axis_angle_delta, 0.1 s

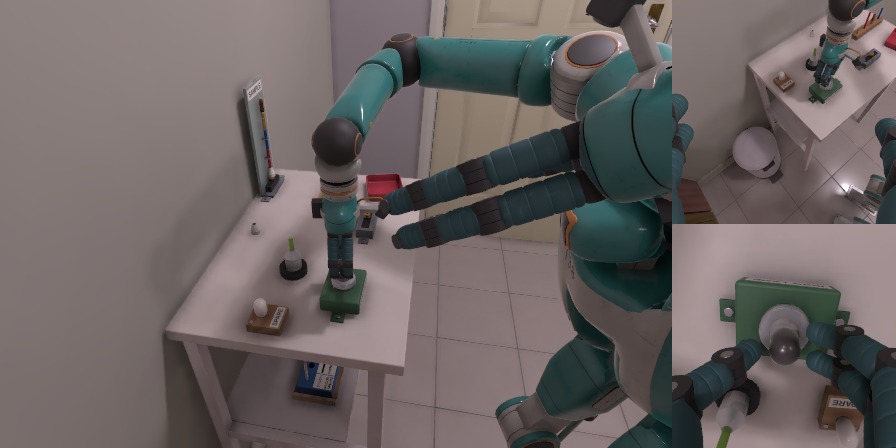R 439 -229 82, -1 0 -100, 20 98 0, 31, tips 0 -24 145, 12 24 146, -12 23 147. L 383 106 424, 43 -67 -61, -87 -48 -10, 126, tips 0 75 145, 12 -74 147, -12 -74 147. Base. Camera 518 350 584, -10 -81 -58, -99 15 -4

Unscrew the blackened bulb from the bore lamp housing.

right position: 0.0 0.0 -0.2; rotation: 0.15 0.29 -0.94 0.5; gripper: 3.2; thumb: 0.0 -0.1 0.0; index: 0.0 0.1 0.0; middle: 0.0 0.1 0.0
left position: 0.0 0.0 0.0
base: 0.0 0.0 0.0
